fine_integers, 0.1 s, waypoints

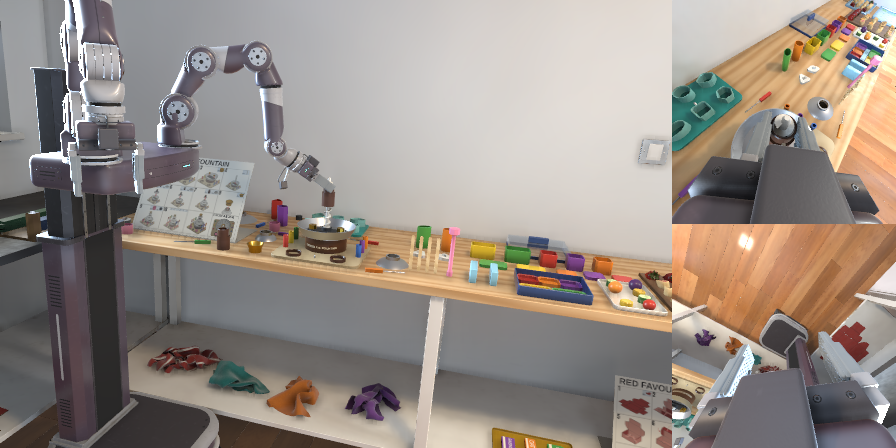R 277 -408 1136, 0 0 -100, -71 -70 0, 94. L 479 410 1026, 70 42 -57, 51 -86 -1, 35. Base. Camera 922 -1208 1337, -24 94 -25, 96 26 6
27707,-40827,113615,-28922,12157,27,9400,47913,40962,102630,-24964,-6729,-12968,3475,0,0,0

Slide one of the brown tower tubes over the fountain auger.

27665,-40841,113615,-28925,12160,32,9400,47907,40953,95570,-25054,-6694,-12967,3151,-1,14,0
